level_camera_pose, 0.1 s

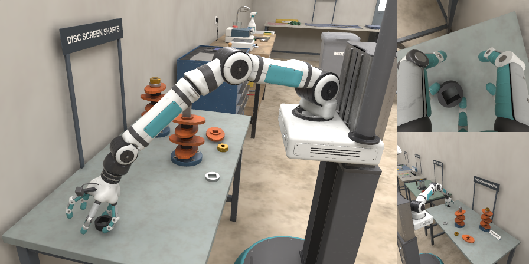R -319 665 813, -45 88 -14, -4 14 99, 104, tips 0 -60 147, 56 -18 147, 35 48 147, -35 49 147, -56 -18 147. Base. Camera 703, 1 41 91, 100 -2 0
R420666453455588486496514599104t500500500i500500500m500500500r500500500l500500500 B500500500

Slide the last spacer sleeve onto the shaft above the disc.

R421667453455588486496514599095t500505500i495502500m497496500r503496500l505501500
